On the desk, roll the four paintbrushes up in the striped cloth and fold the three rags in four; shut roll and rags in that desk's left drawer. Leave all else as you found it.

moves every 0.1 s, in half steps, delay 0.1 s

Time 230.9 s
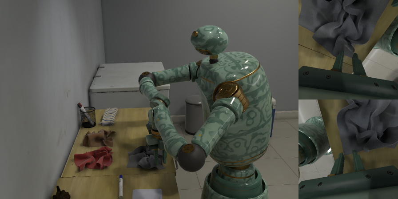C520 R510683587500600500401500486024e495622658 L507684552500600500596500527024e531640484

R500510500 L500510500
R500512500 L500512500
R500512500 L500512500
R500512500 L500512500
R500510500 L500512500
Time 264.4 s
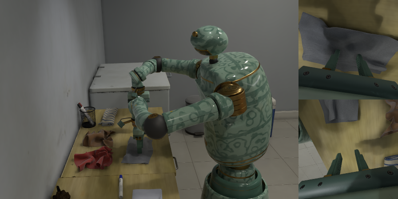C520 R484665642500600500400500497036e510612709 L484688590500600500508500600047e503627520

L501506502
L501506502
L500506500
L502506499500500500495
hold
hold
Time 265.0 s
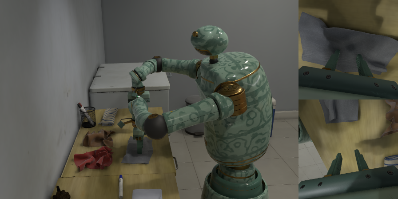C520 R484665642500600500400500497036e510612709 L484688590499600500508500600042e503627521

L500504500
L501504502500500500495
hold
L502506499500500500495
hold
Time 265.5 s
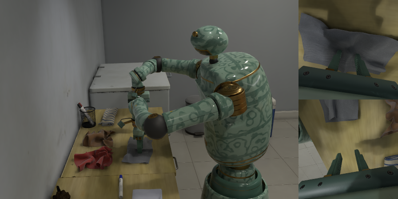C520 R484665642500600500400500497036e510612709 L484688591499600500508500600037e503627521

L502504499500500500494
hold
L502506499499500498495
hold
L500504500500500500495
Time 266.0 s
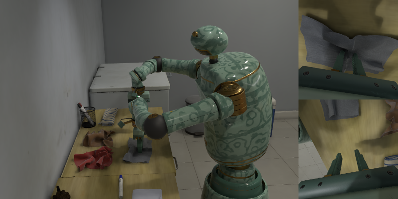C520 R484665642500600500400500497036e510612709 L484688591500600500508500600023e503627521

hold
L502506499500500500495
hold
L502504499500500500495
hold
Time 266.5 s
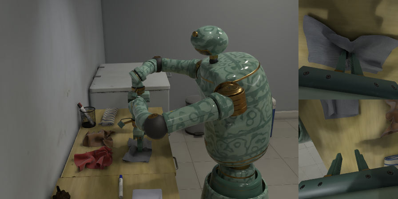C520 R484665642500600500400500497036e510612709 L484688591499600500508500600014e503627521

L502506499500500500497
hold
L502506499499500498497
hold
hold
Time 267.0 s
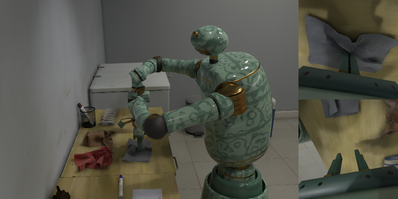C520 R484665642500600500400500497036e510612709 L484688591500600500508500600003e503627521

L502504499500500500504
hold
hold
L502506499
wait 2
L502498499
L502494499
L502490499
L502484499500498500500
L502476499
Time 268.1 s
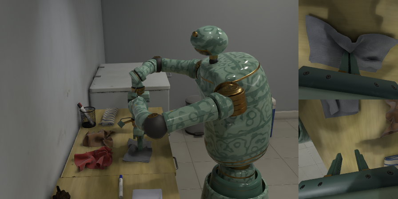C520 R484665642500600500400500497036e510612709 L484687591500600500508500600003e503626520

L503472498
L503470498
L502468496499498498500
L502466496
L502468496500498500500
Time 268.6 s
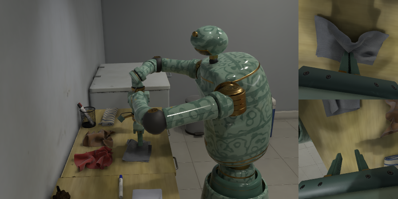C520 R484665642500600500400500497036e510612709 L485680590500600500506500600003e502621520

L502482499
hold
hold
hold
L506482499506498501500
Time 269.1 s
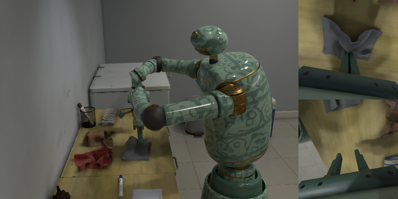C520 R484665642500600500400500497036e510612709 L485676590500600500506500600003e502617519

L511468498512498500500
L512462497513496499500
L511462498513496499500
L512462500513496499500
L513464499513498499500
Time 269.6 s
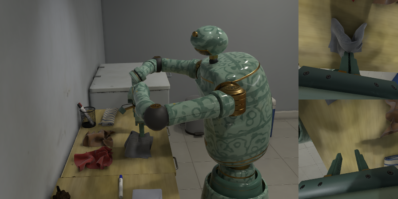C520 R484665642500600500400500497036e510612709 L487668589500599510503490599003e504615513

L512466497516498499500
L512470497518496498500e515510467
L511478495521496499500
L512486493523498500500
L512490493526498500500
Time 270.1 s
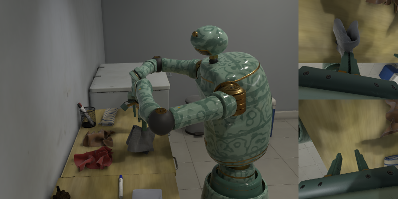C520 R484665642500600500400500497036e510612709 L490660588500596527500473596003e507616505

L512492493526498500500
L514494492526498500500
L514494492528498499500
L514494492529498501500
L512496493529498501500
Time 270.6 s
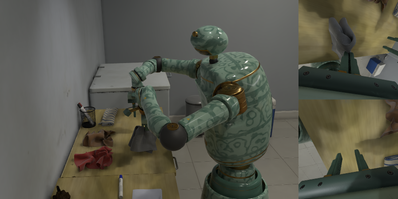C520 R484665642500600500400500497036e510612709 L493658586499587550498450587003e517624492

L511496491528498499500
L512494493525498499500
L509496495516498499500
L503498498506500501500
hold
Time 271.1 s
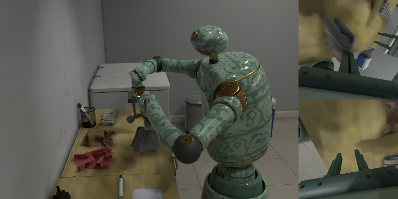C520 R484665642500600500400500497036e510612709 L496657584498575567497433575003e528631484

hold
hold
hold
hold
hold
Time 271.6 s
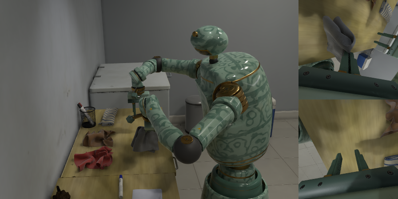C520 R484665642500600500400500497036e510612709 L496657584498575566498434575003e528632483

hold
hold
hold
hold
hold
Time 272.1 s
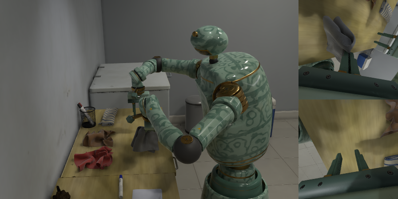C520 R484665642500600500400500497036e510612709 L496657584498575566498434575003e528632483

hold
hold
L504500500500502500500
L516498495497514499500
L527498490496528500500
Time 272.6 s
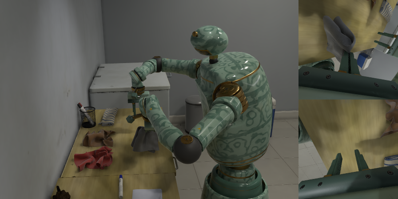C520 R484665642500600500400500497036e510612709 L497658584499575566499434575003e528632483

L533498489494534501500
L535498488493534500500
L534498486493536500500
L532498487492536502500
L533498489492534502500
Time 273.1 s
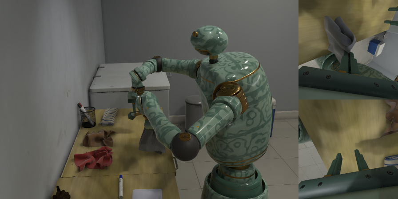C520 R484665642500600500400500497036e510612709 L505657581519579558524439575003e526629484

L535498488492534502500
L534498486493534504500
L534498486493534504500
L533500489495534503500
L531500490495534503500
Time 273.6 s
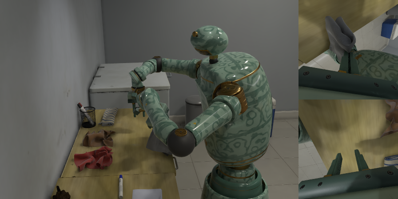C520 R484665642500600500400500497036e510612709 L514657577532583544549445567003e523627486

L530500488496534505500
L530500488496534505500
L530502491496534505500
L528502492496534505500e484500517
L527502490496532505500e486502516
